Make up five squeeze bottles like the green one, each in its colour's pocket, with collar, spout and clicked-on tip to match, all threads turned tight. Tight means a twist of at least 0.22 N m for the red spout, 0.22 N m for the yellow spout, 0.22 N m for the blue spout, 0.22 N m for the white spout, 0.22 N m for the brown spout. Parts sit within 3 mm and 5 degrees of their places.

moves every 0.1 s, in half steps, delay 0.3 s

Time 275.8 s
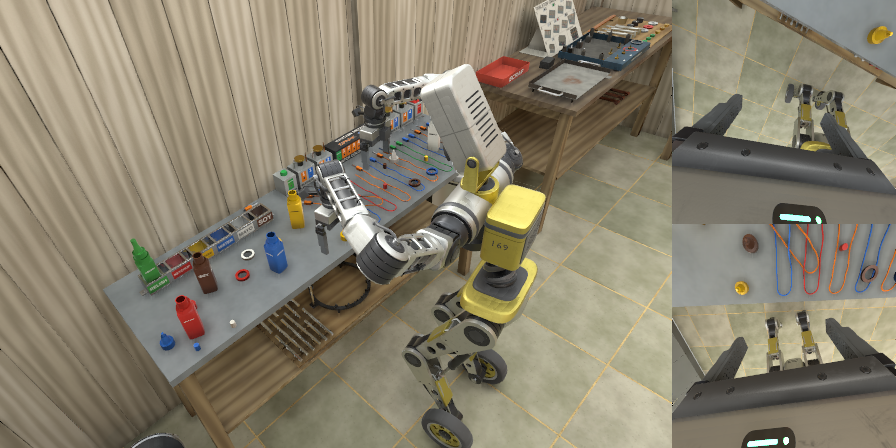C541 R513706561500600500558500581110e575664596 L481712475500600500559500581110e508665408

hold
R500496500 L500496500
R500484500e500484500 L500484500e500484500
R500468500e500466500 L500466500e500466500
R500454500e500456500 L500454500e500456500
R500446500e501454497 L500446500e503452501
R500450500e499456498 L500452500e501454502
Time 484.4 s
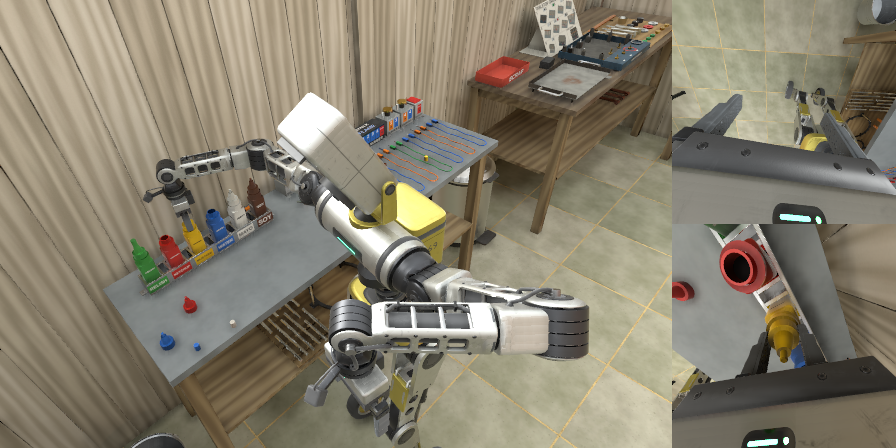C541 R353738529500600500464500593039e423685547 L493687343500600500445500583110e565640344

R498502501501608502500
R498502501501606502500
R498502501501606502500
R498502501501602502500
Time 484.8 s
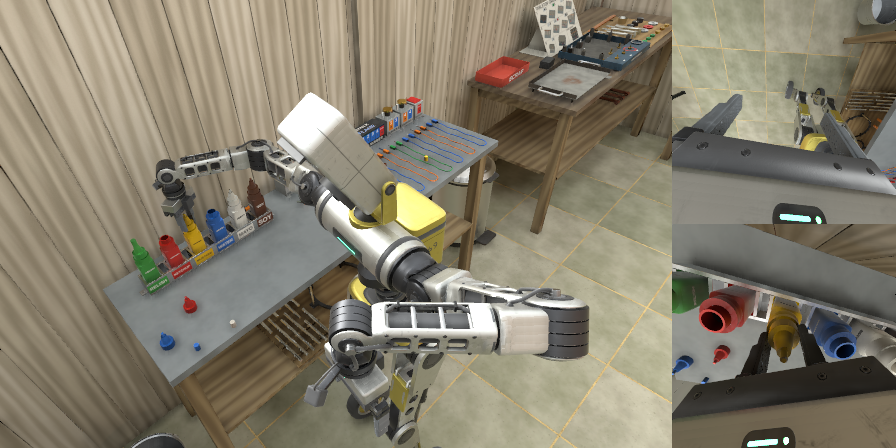C541 R353738529500600500550500587039e423685547 L493687343500600500445500583110e565640344

R499502503501578502500
R499502503501552502500
R498502501501538502500
R498502501500536500500
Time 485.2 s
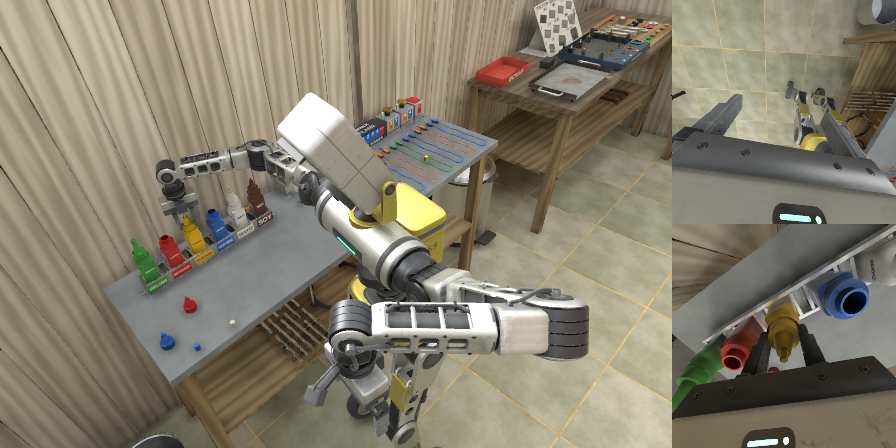C541 R353738529500600500592500539039e423685547 L493687343500600500445500583110e565640344

R498502501500534500500
R498502501501538502500
R498502501501554502500
R498502501500566500500
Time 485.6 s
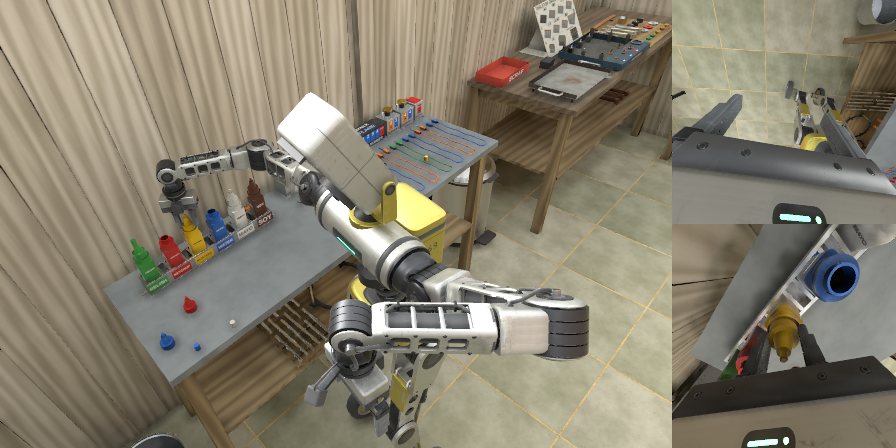C541 R353738529500600499599500510039e423685547 L493687343500600500445500583110e565640344

R498502501500552500500
R498502501501530502500
R498502501501520502500
R498502501501518502500
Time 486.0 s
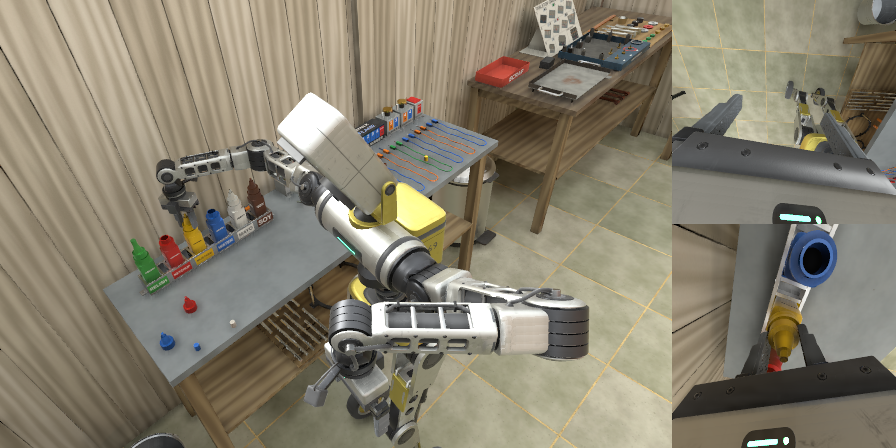C541 R353738529500600499596499471039e423685547 L493687343500600500445500583110e565640344

R498502501501520502500
R498502501501522502500
R500500500500494500500
R501500502500488500500
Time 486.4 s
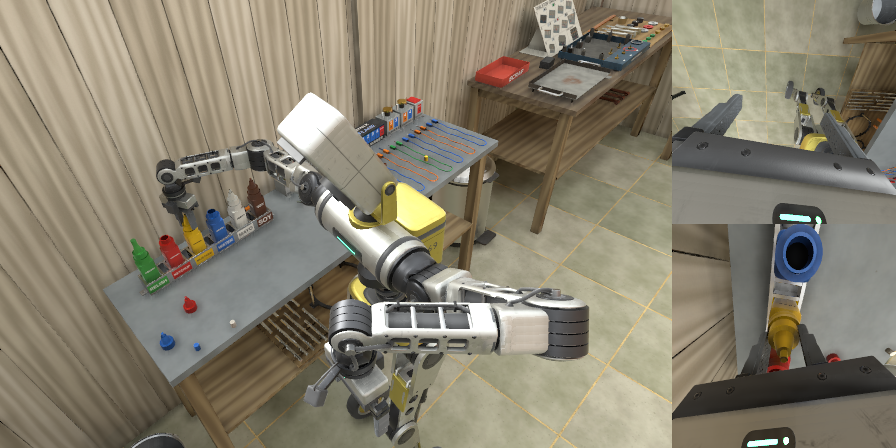C541 R353738529500600499590500456039e423685547 L493687343500600500445500583110e565640344

hold
R500500500
hold
R500500500500504500500
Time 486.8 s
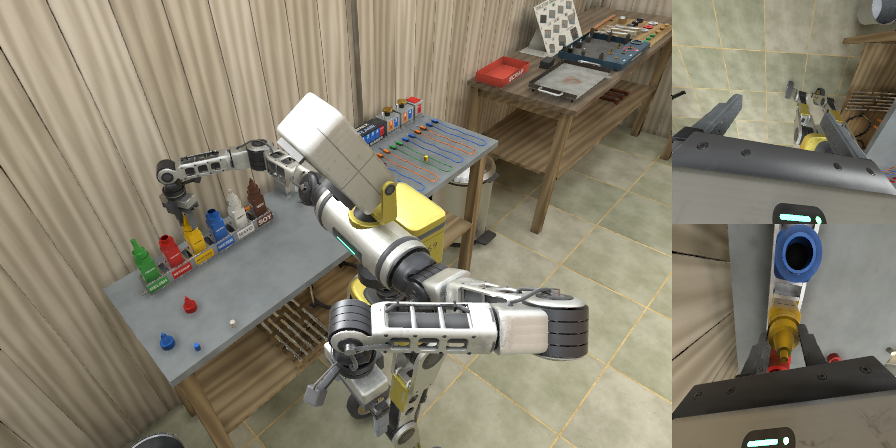C541 R353738529500600499591500458039e423685547 L493687343500600500445500583110e565640344

R500500500500512500500
R500500500500520500500
R500500500500524500500
R501500502500524500500
R501500502500518500500
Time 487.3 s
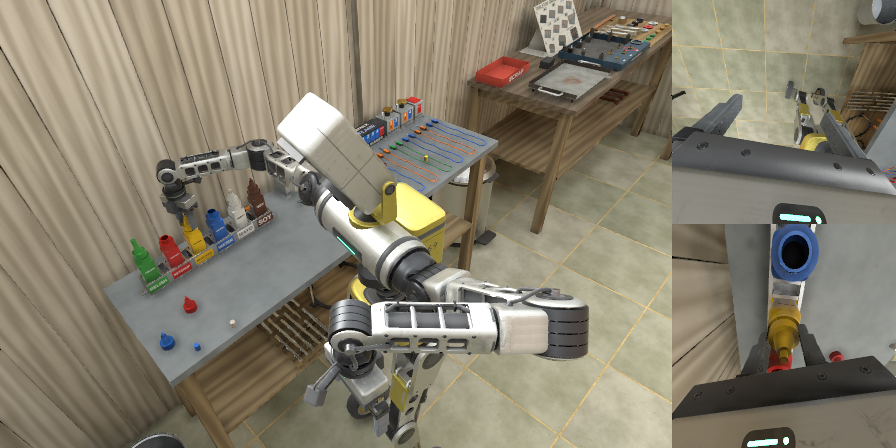C541 R353738529500600499588500453039e423685547 L493687343500600500445500583110e565640344

hold
hold
R500500500500504500511
hold
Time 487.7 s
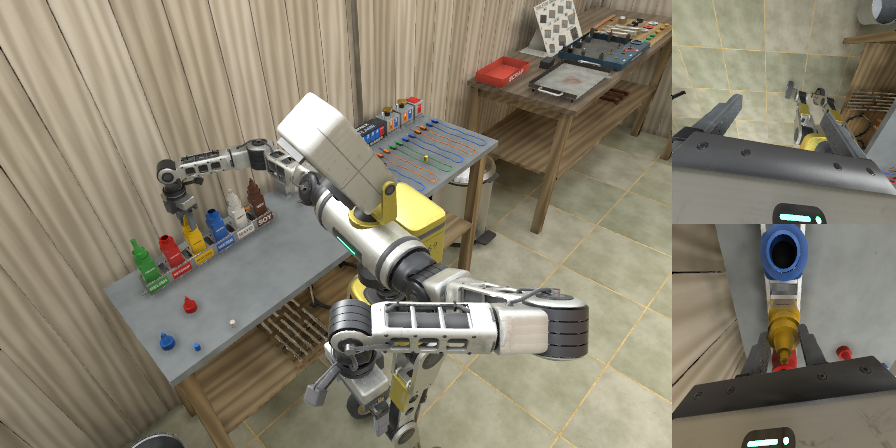C541 R353738529500600499583500444039e424685547 L493687343500600500445500583110e565640344

hold
hold
hold
hold
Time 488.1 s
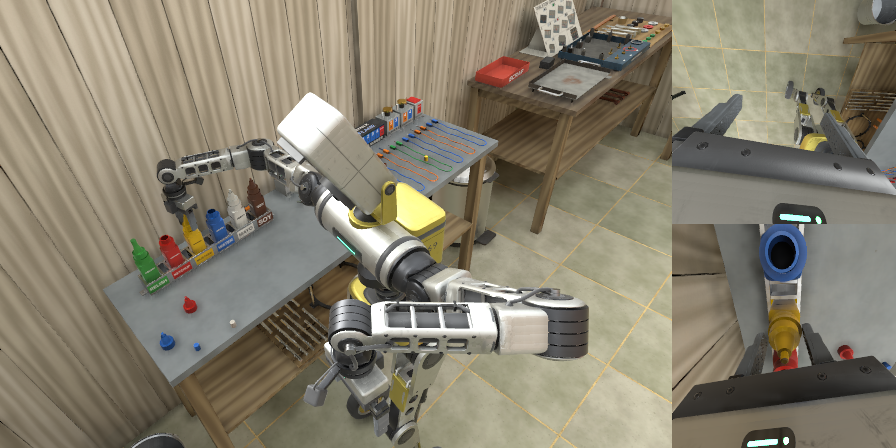C541 R353738529500600499582500443050e424685547 L493687343500600500445500583110e565640344

R499500498
hold
R497500499
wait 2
R500486500
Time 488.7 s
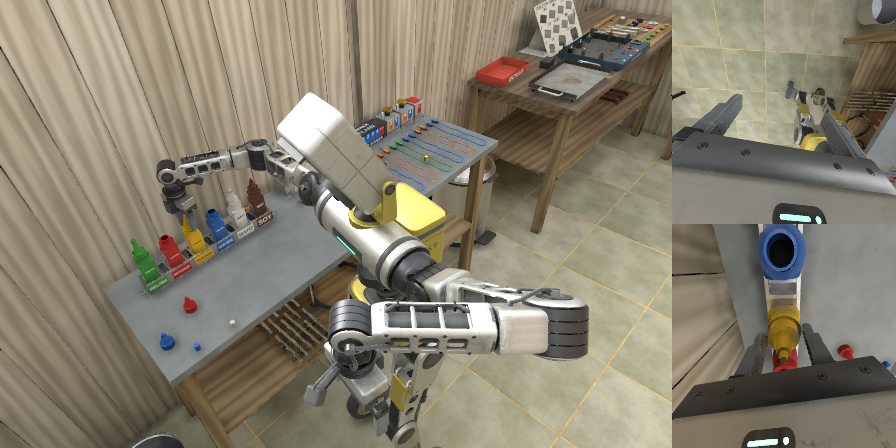C541 R353738529500600499582500442050e423685547 L493687343500600500445500583110e565640344

R500466500502498499508
R501438497502494499500
R501422490500486500500
R503436469500464500500
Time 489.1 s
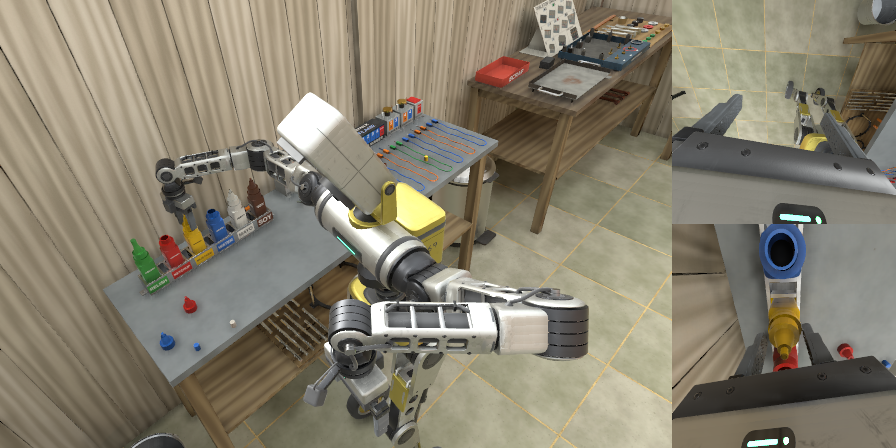C541 R353735529500600500582500443058e423685547 L493687343500600500445500583110e565640344

R506466449500442500500
R506498440502430499500
R505518443502430499500
R506528444499430498500
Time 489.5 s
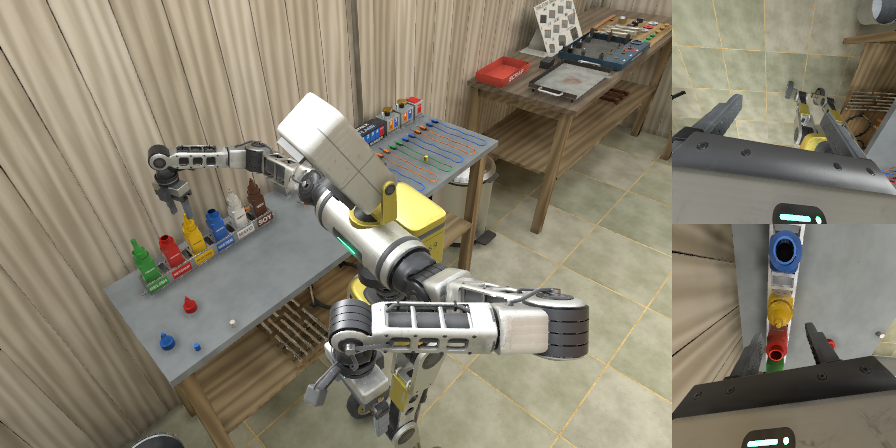C541 R354722523500600500594500465058e420687544 L493687343500600500445500583110e565640344

R505528447499430498500
R506526449500430500500
R505526451500430500500
R506526453500430500500
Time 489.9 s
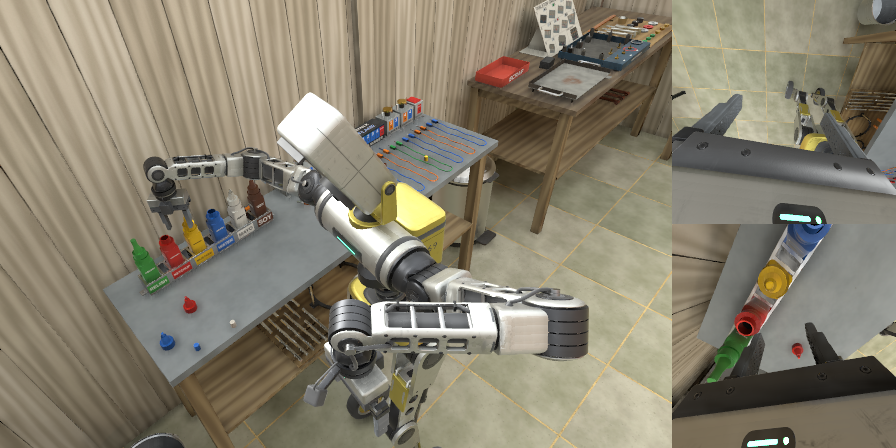C541 R355726512500600500599500511058e418690541 L493687343500600500445500583110e565640344

R505526451499430498500
R504526452499430498500
R504524452499430498500
R506524453500430500500
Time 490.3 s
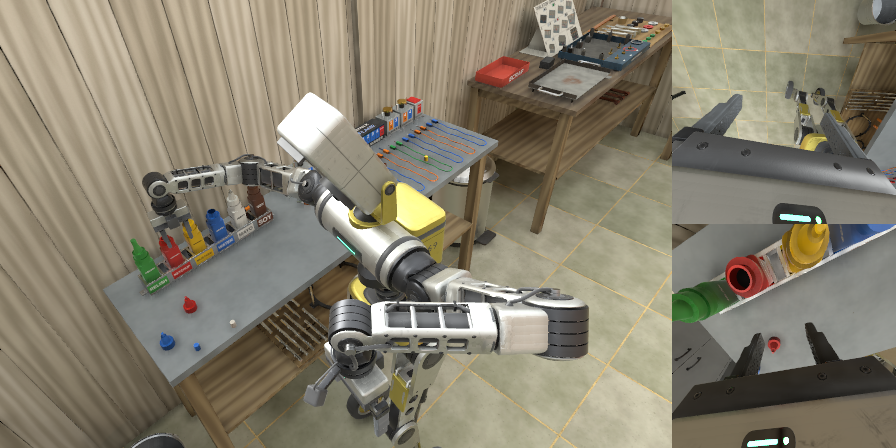C541 R356731501500600501581500559058e416693538 L493687343500600500445500583110e565640344

R505524451498428501500e490512482
R505526451498428501500e490510482
R504526450500430500500e487512475
R504528450500430500500
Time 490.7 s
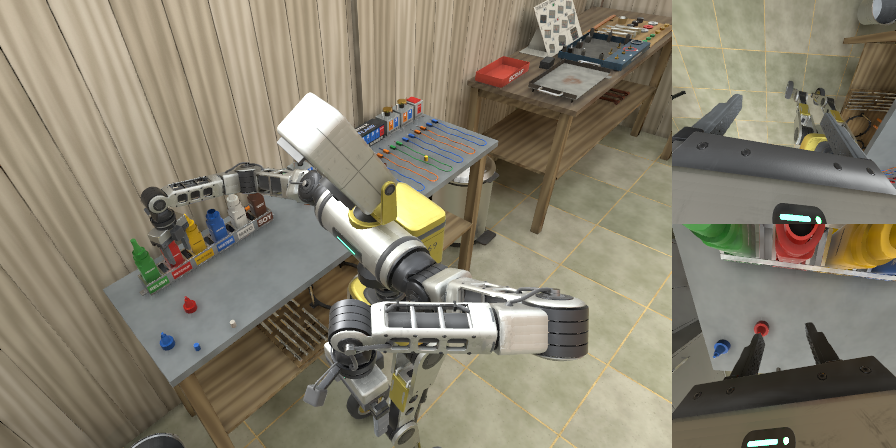C541 R357738490500600500533500594058e413698533 L493687343500600500445500583110e565640344

R505532447499430498500
R505538451499432498500
R505544456500436500500
R503548469500448500500
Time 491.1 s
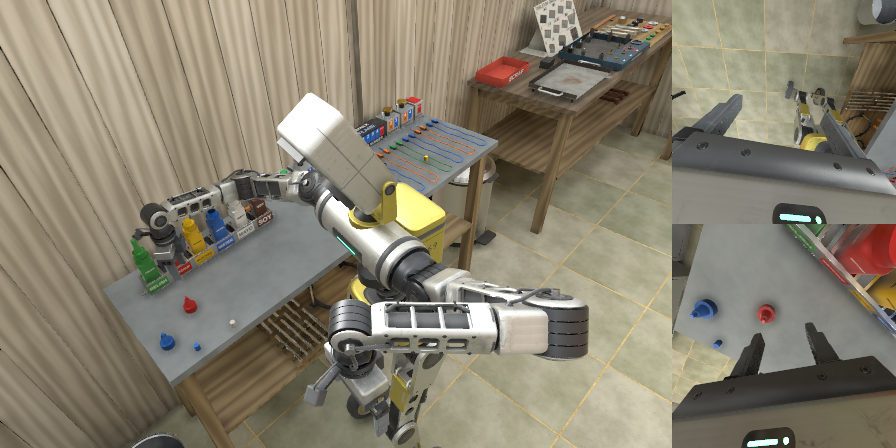C541 R358743480500600500488500599058e411700529 L493687343500600500445500583110e565640344

R502548478500464500500
R500538488500480500500
R503526496
hold
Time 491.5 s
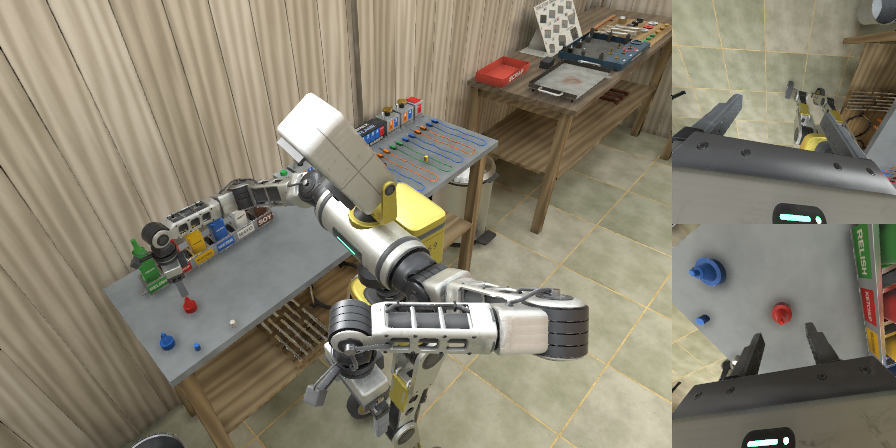C541 R359752472500600500448500585058e409705523 L493687343500600500445500583110e565640344

R500502500
hold
hold
hold
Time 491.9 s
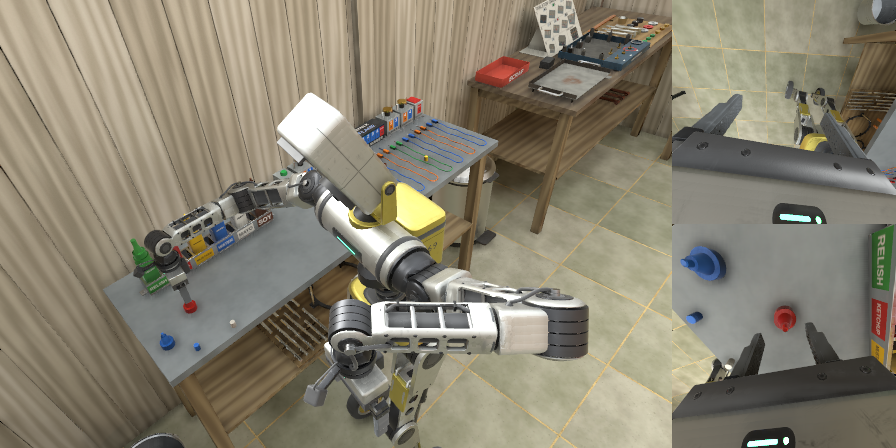C541 R359757471500600500443500582058e409707522 L493687343500600500445500583110e565640344

R498512501
R498526501
R498544501498500501500
R498554501
R501554502
R501548502
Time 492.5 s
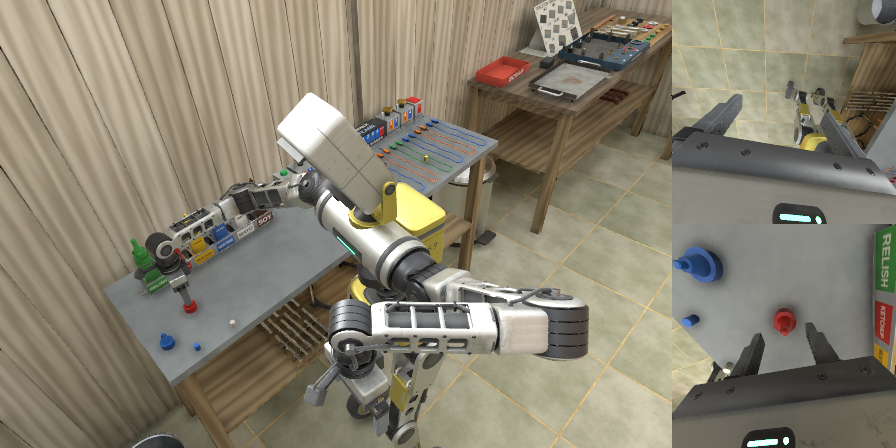C541 R359761471500600500443500582058e409707522 L493687343500600500445500583110e565640344

R500536500
R499522498
R500508500
R500502500
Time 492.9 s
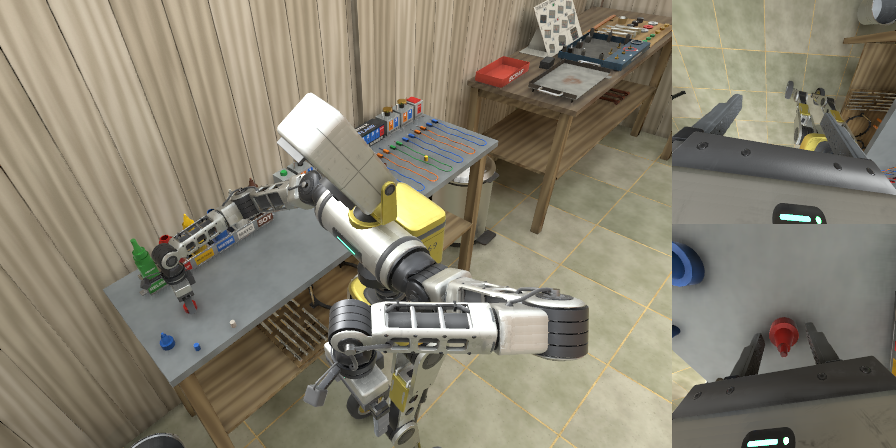C541 R359772471500600500443500582058e411711521 L493687343500600500445500583110e565640344

hold
R500500500500500500475
hold
hold
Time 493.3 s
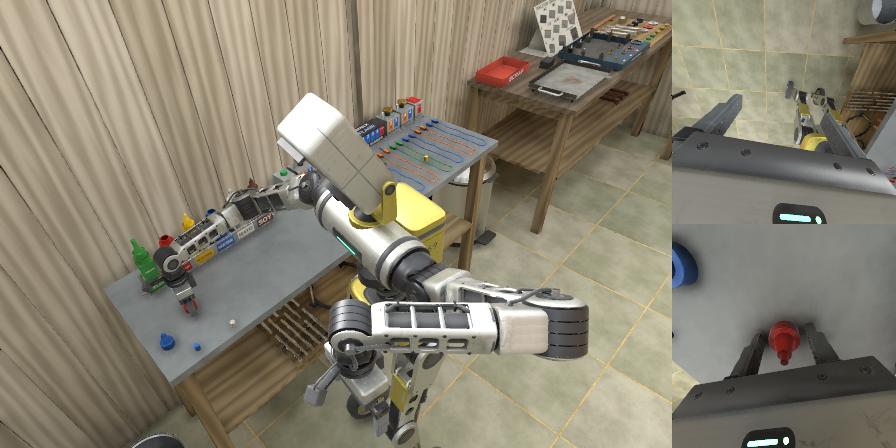C541 R359774471500600500443500582058e411712521 L493687343500600500445500583110e565640344

hold
hold
R500500500500500500492
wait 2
R498482501
R497460506500498500500
R492434518500490500500
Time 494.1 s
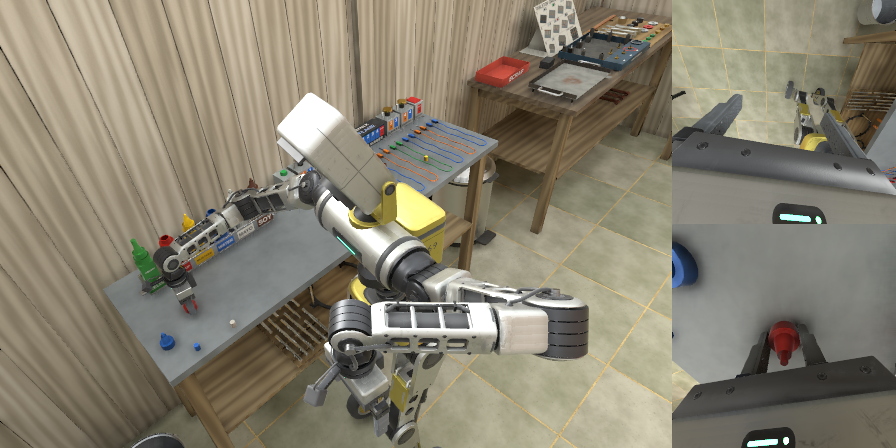C541 R359774471500600500443500582039e411712521 L493687343500600500445500583110e565640344

R485416531500476500500
R478408547500456500500
R472412557500440500500
R468420566500432500500
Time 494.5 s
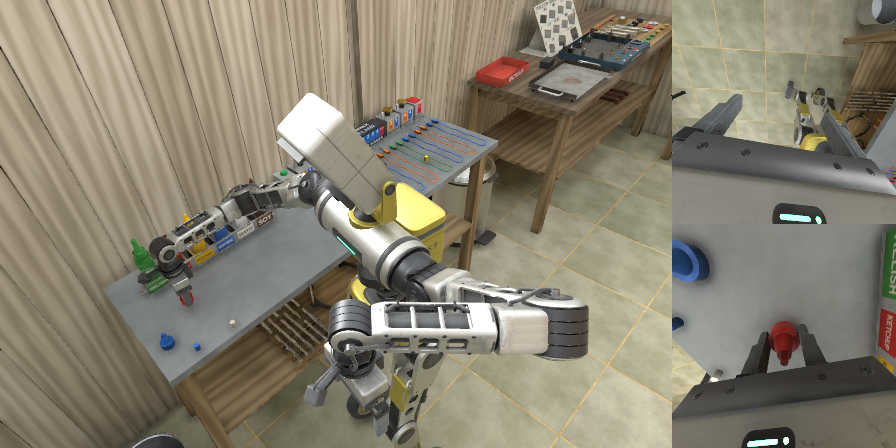C541 R357763474500600500438500579039e410709523 L493687343500600500445500583110e565640344

R465426569500428500500
R464432572500426500500
R464438575502424499500
R463440578503428501500
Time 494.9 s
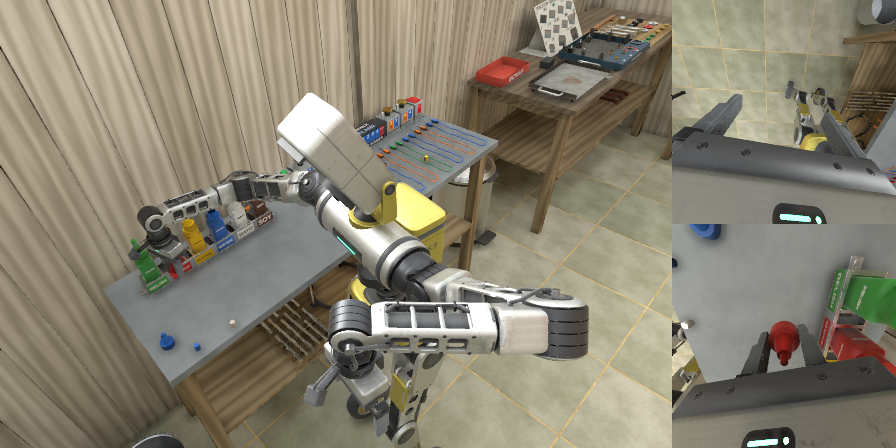C541 R350743488500600499408500538039e410698528 L493687343500600500445500583110e565640344

R462442576501432502500
R467454568500444500500
R472468557500460500500
R479488537501476502500
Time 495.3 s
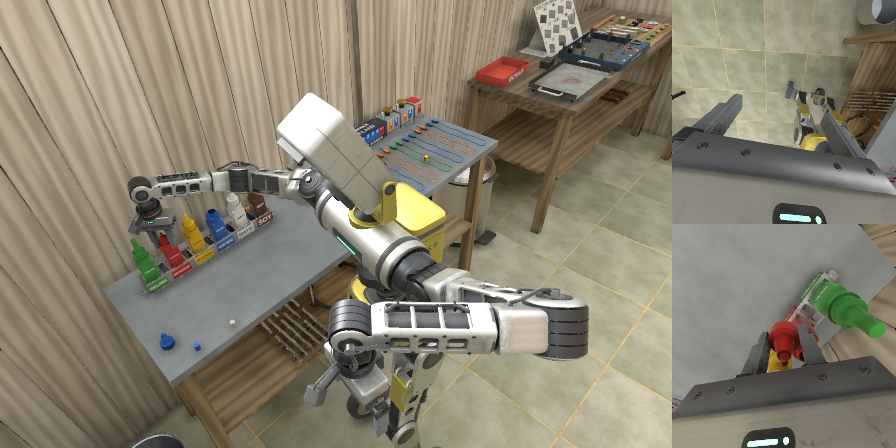C541 R343731503500600499400500492039e409693529 L493687343500600500445500583110e565640344

R488502520
R496506509
hold
R500500500
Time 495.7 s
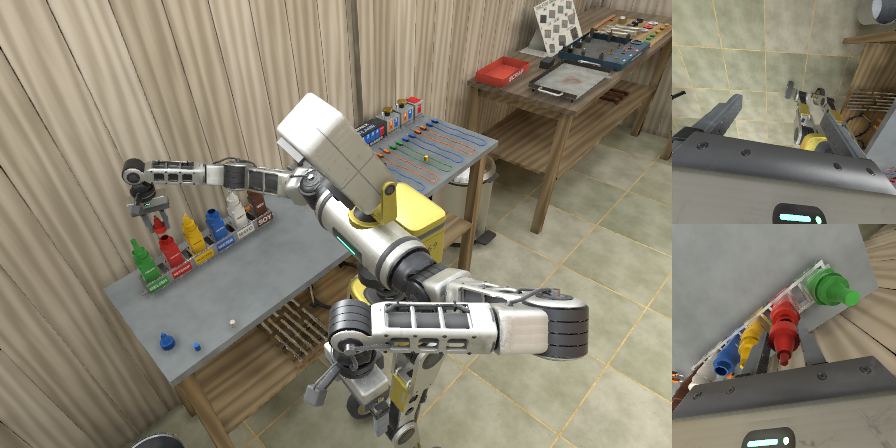C541 R338726513500600499406499467039e407689527 L493687343500600500445500583110e565640344

hold
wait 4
R499516498
R498532496502500499500
R499540498
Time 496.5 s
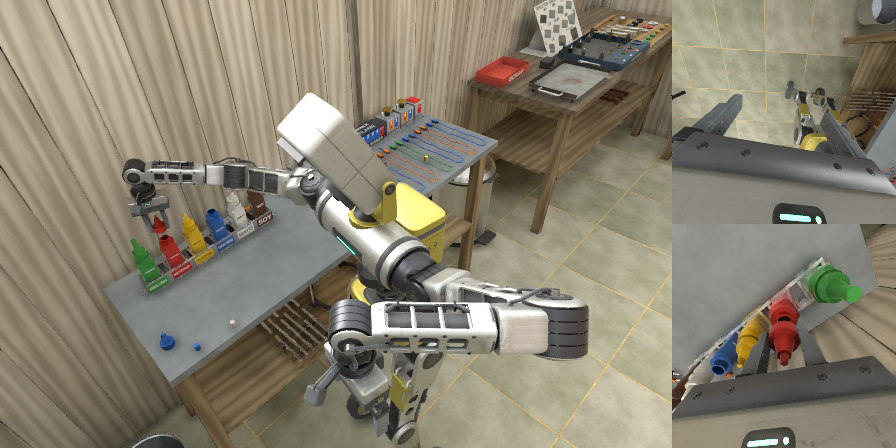C541 R338726514500600499406499467039e407689527 L493687343500600500445500583110e565640344

R500540500
R500532500
R500522500500506500490
R500510500500534500500
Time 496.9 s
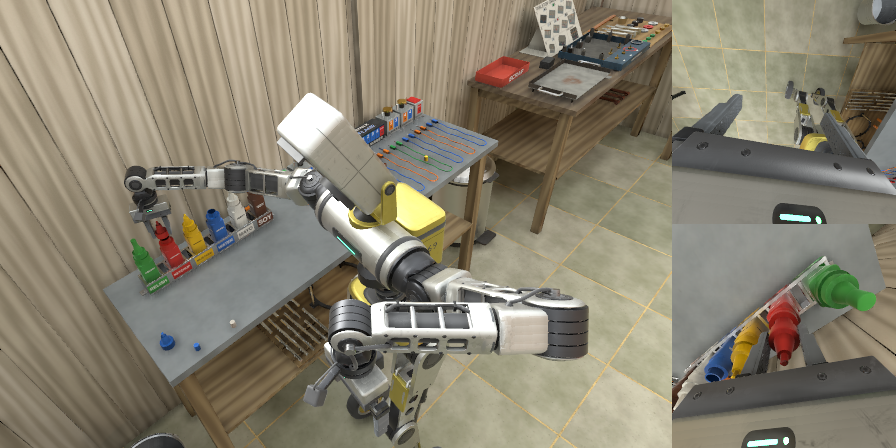C541 R338733513500600500406500467039e407691527 L493687343500600500445500583110e565640344

R500502500500566500500e498496501
R500502500502588499500
R500502500500598500500
R500502500500602500500
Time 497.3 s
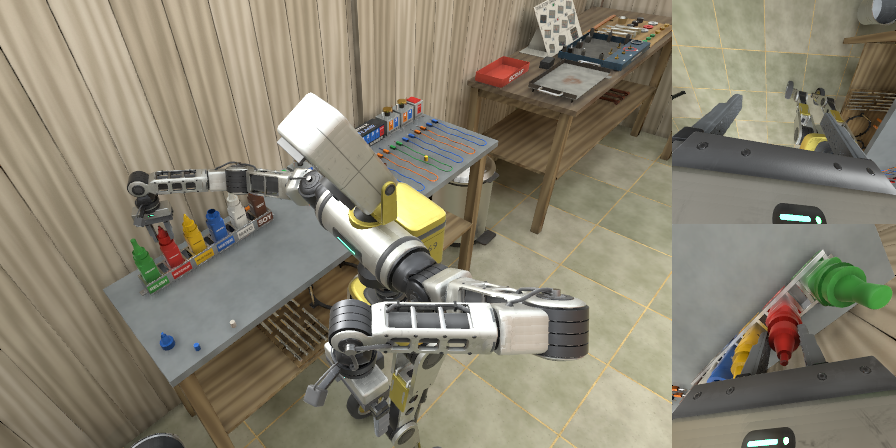C541 R337736513500600500400500491039e408692527 L493687343500600500445500583110e565640344

R498502501500602500500
R498502501502604499500
R500502500502604499500
R500502500500604500500
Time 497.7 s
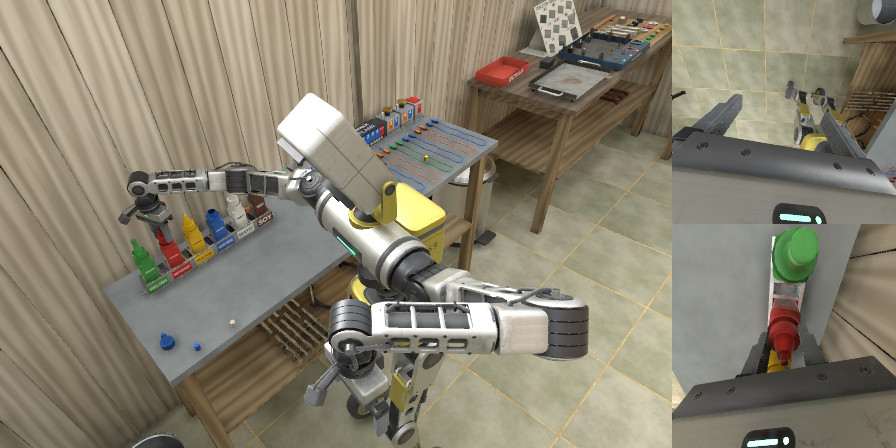C541 R337737514500600500420500561039e407693527 L493687343500600500445500583110e565640344

R500502500500604500500
R500500500500602500500
R500500500500602500500e500498500
R500500500500604500500
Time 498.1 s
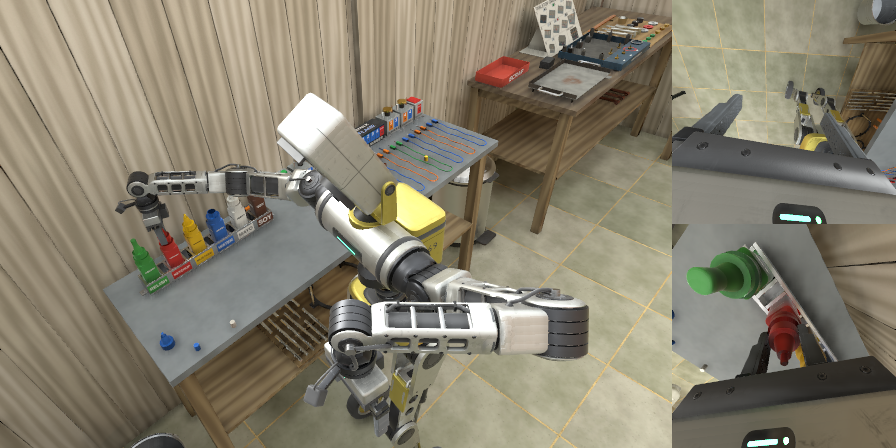C541 R337737514500600500476500597039e407694526 L493687343500600500445500583110e565640344

R501500502500604500500
R501500502500604500500
R500500500500602500500
R500500500500602500500
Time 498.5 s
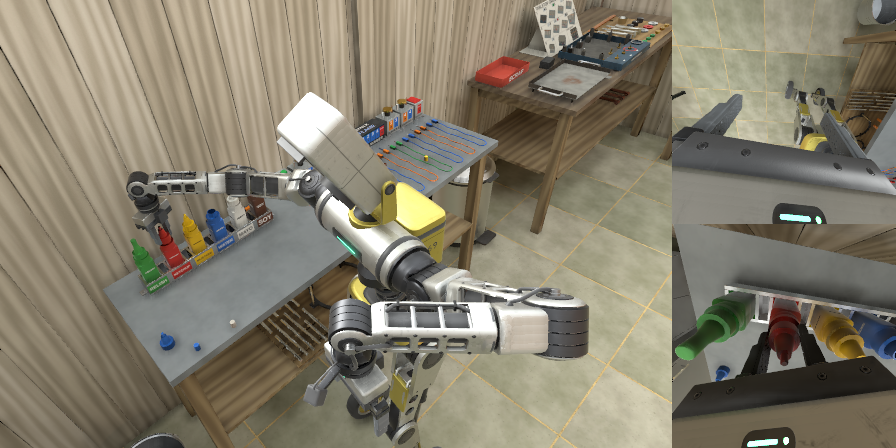C541 R337737514500600500550500587039e407694525 L493687343500600500445500583110e565640344

R502500499500604500500
R502500499500604500500
R502498499500604500500
R500498500500604500500e502502499
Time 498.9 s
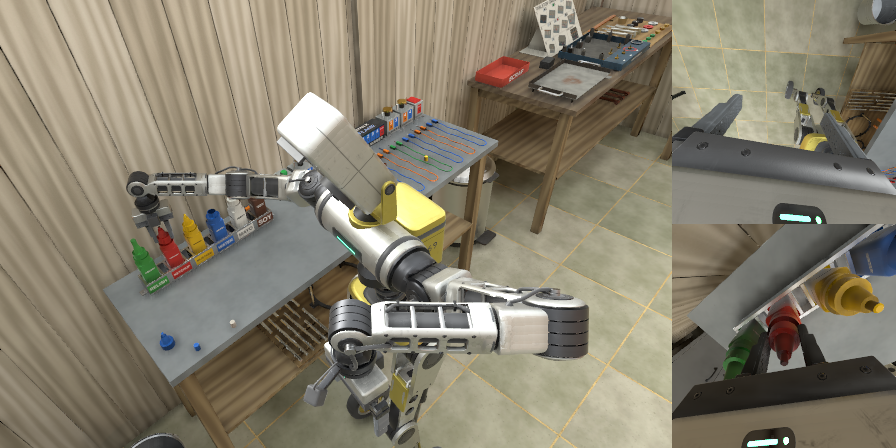C541 R337737514500600500596500529039e407696525 L493687343500600500445500583110e565640344

R500500500500602500500
R500500500500592500500
R502500499501578502500
R502500499501548502500
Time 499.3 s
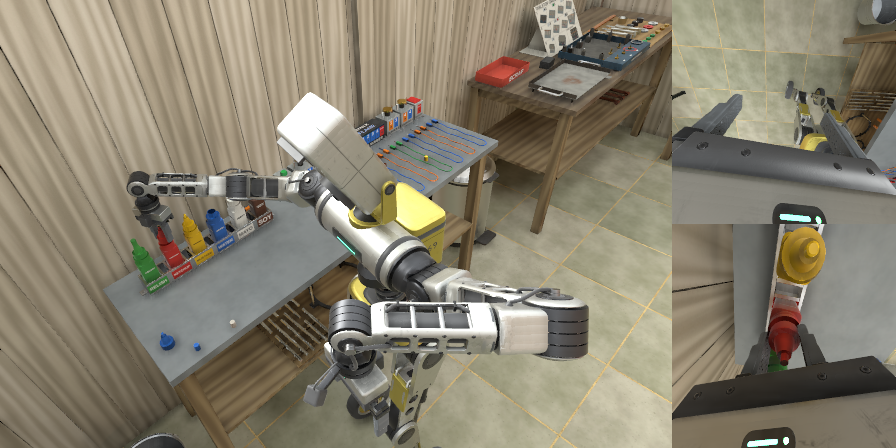C541 R337737514500600500589500454039e407697524 L493687343500600500445500583110e565640344

R500498500500520500512
hold
R500500500500494500500
R500500500500464500500
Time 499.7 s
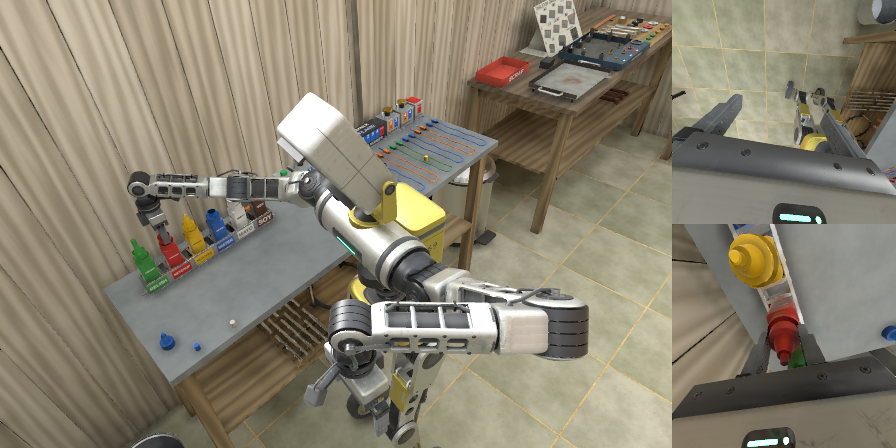C541 R338737514500600500558500418039e407698524 L493687343500600500445500583110e565640344

R497500499500434500500
R497500499500412500500
R500500500500402500500
R500500500500398500500
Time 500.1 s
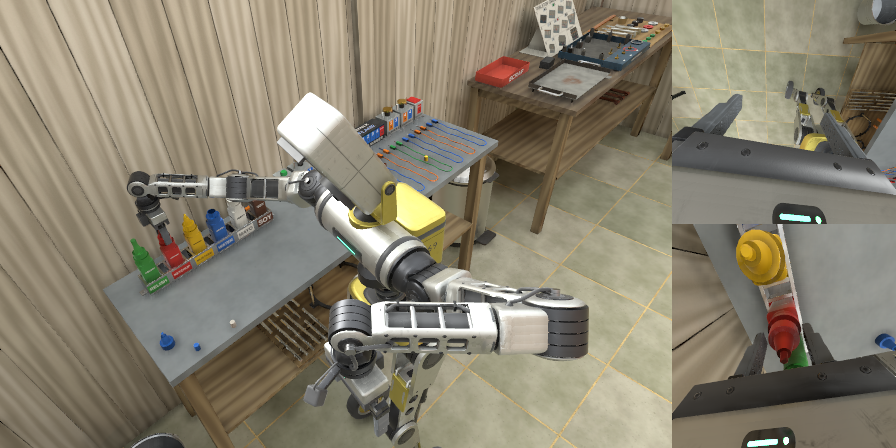C541 R337737514500600500576500435051e407698524 L493687343500600500445500583110e565640344

R500500500499398498500e501488506
R500500500499398498500
R500500500500396500500
R500500500500396500500
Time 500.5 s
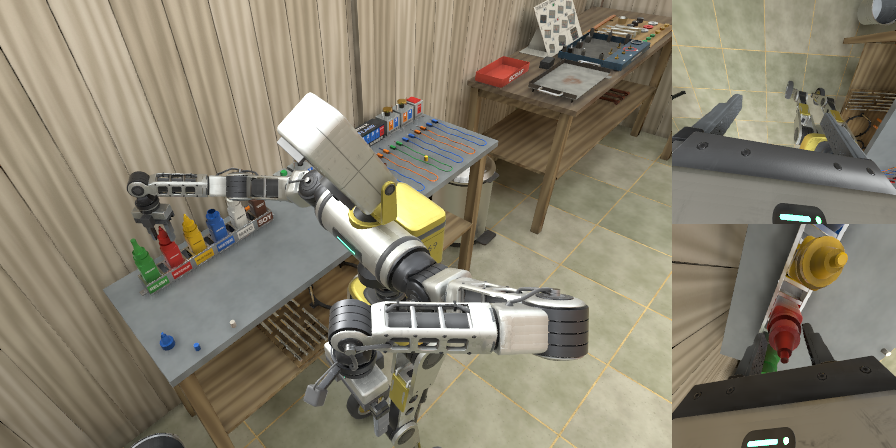C541 R337737514500600500600500494051e407697524 L493687343500600500445500583110e565640344

R500500500499398498500
R500500500499398498500
R500500500500396500500
R500500500500396500500
